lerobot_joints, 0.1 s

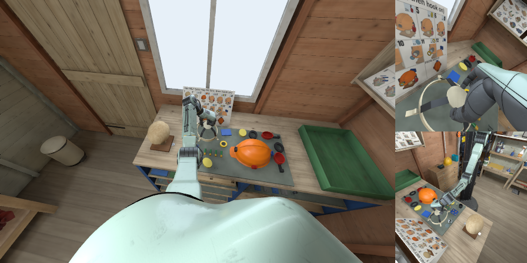R joints 34 42 60 -37 -98 80, 565 -480 157, 1 0 -100, -52 -86 0, 39, tips 20 15 149, 19 94 150, 8 53 80, -14 51 71. Torso joints 687. Base. Head -36 52. Camera 91 -44 880, 50 -36 -78, -59 -81 0
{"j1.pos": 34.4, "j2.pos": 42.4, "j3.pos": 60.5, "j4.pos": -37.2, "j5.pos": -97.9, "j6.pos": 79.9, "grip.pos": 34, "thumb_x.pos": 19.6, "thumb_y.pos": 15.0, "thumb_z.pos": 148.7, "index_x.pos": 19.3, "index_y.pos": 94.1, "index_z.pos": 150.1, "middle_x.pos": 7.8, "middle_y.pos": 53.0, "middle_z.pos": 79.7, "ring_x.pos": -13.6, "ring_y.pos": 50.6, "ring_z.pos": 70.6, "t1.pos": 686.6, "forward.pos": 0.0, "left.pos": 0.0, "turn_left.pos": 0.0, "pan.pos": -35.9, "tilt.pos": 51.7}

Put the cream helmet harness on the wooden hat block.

{"j1.pos": 34.4, "j2.pos": 39.5, "j3.pos": 70.9, "j4.pos": -36.2, "j5.pos": -97.9, "j6.pos": 66.7, "grip.pos": 21, "thumb_x.pos": 19.6, "thumb_y.pos": 26.8, "thumb_z.pos": 147.7, "index_x.pos": 20.1, "index_y.pos": 83.6, "index_z.pos": 148.9, "middle_x.pos": 7.8, "middle_y.pos": 53.6, "middle_z.pos": 77.5, "ring_x.pos": -13.6, "ring_y.pos": 51.1, "ring_z.pos": 69.0, "t1.pos": 686.7, "forward.pos": 0.0, "left.pos": 0.0, "turn_left.pos": 0.0, "pan.pos": -35.7, "tilt.pos": 51.7}
